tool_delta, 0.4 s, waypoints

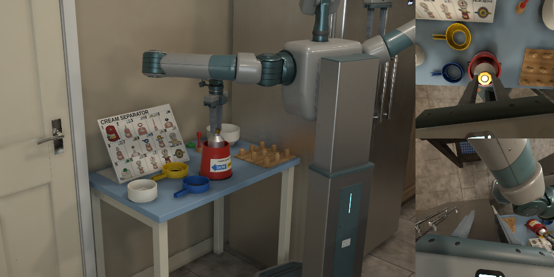R 744 265 2258, 0 100 0, -86 0 -51, 60. L 39 673 2156, 1 100 0, 57 -1 82, 37. Base. Camera 883, 0 32 95, 100 0 0

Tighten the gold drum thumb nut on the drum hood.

R500499500500500500500 L499500501500500543494 B500501500
